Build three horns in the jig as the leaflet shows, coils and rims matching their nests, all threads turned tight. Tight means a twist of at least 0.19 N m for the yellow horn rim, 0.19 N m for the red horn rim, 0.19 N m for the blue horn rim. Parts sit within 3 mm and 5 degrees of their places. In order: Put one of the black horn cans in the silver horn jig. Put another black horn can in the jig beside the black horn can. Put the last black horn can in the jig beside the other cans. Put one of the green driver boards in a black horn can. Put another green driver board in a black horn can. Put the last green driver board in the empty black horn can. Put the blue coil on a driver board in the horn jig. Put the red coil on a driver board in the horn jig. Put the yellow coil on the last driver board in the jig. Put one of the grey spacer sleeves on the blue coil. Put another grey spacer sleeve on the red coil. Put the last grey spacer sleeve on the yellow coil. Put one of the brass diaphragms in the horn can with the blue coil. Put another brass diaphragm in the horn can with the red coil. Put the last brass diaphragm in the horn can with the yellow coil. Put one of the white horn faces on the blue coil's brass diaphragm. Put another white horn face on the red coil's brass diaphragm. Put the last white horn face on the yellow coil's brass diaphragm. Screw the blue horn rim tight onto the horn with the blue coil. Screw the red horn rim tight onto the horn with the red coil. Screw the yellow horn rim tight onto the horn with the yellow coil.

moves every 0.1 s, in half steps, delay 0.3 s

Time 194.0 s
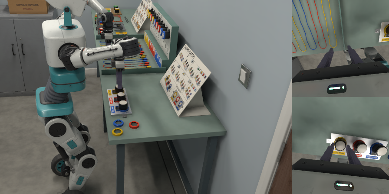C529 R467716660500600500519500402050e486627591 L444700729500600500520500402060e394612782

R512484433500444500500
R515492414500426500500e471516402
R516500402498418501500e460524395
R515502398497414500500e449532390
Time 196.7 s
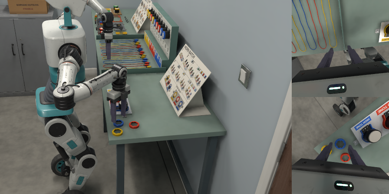C529 R473721581499600500556500583067e421661527 L444700729500600500520500402060e394612782

R502530499
R500522500
R500512500500500497460e494510502
R498506501500500500460
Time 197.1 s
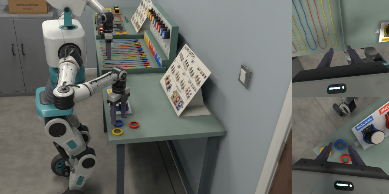C529 R473725581499600500556500583067e421660527 L444700729500600500520500402060e394612782

R500502500500500500460
hold
R500500500500500500460
R500500500500500500490
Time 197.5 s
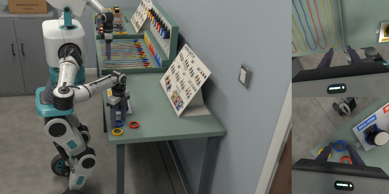C529 R473729581500600500556500583067e421661527 L444700729500600500520500402060e394612782

R500498500500500500490
R500486500500500500490
R501470502500498500500
R500448507500492500500
R502432516500478500500
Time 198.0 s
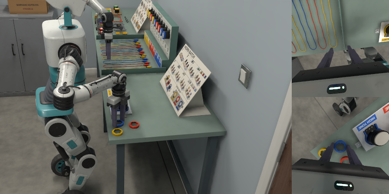C529 R473728581499600500556500583053e421661527 L444700729500600500520500402060e394612782

R505438539500446500500
R506456564500416500500
R508476577500402500500
R509492578501398502500
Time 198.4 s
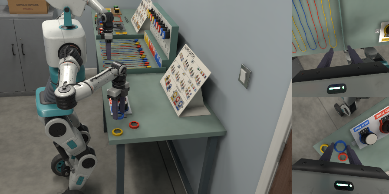C529 R473716584500600500544500590053e423660527 L444700729500600500520500402060e394612782

R508500574501402502500
R506502568503412500500e568462534
R505502556503426500500e554464532
R505502546502440499500
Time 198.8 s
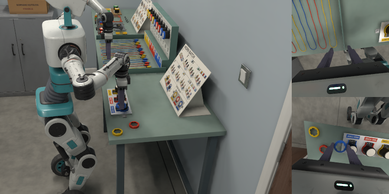C529 R475712600499600499472501596053e441651531 L444700729500600500520500402060e394612782

R504504535502454499500
R504506525502468499500
R502506513500480500500
R500506507501490502500
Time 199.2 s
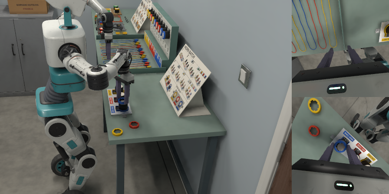C529 R476712611500600499428500569053e455643539 L444700729500600500520500402060e394612782

R500504503
hold
hold
hold
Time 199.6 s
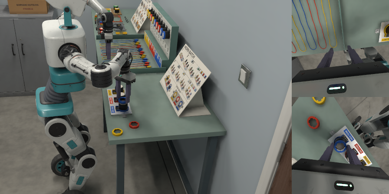C529 R477714614499600500419499559053e459641541 L444700729500600500520500402060e394612782

hold
R500502500
R500504497499500498500
R499508496
R500510497
R502510499
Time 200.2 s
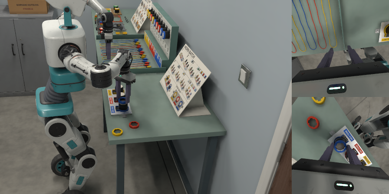C529 R477714614500600500419500559053e458642541 L444700729500600500520500402060e394612782

R500510500
hold
R500502500
R500500500
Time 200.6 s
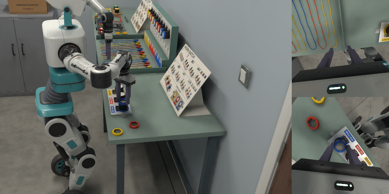C529 R477716614500600500419500559053e458642541 L444700729500600500520500402060e394612782

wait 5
R498502501500544500500
R498502501500588500500
R500502500500606500500
R500502500500606500500
R500502500500606500500e499498498
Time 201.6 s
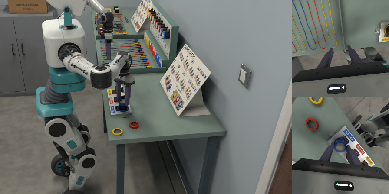C529 R477717613500600499427500569053e459643541 L444700729500600500520500402060e394612782

R500502500500606500500
R500502500500606500500
R500502500500606500500
R500502500500606500500e498496497
